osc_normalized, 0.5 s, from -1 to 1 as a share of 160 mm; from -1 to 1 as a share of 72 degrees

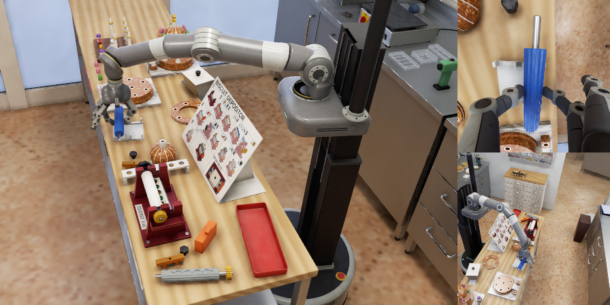R 776 -199 74, 1 0 -100, 100 3 1, 32, tips 0 -30 176, 30 99 175, 0 25 178, -30 98 175. Base. Camera 625 1538 1333, -14 -76 -64, -99 13 5

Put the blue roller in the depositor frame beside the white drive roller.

[-0.137, 0.370, 0.405, 0.012, -0.100, 0.014, 0.78, 0.000, 0.000, 0.000, 0.000, 0.000, 0.000, 0.000, 0.000, 0.000, 0.000, -0.017, 0.007, 0.000, 0.000, 0.000]
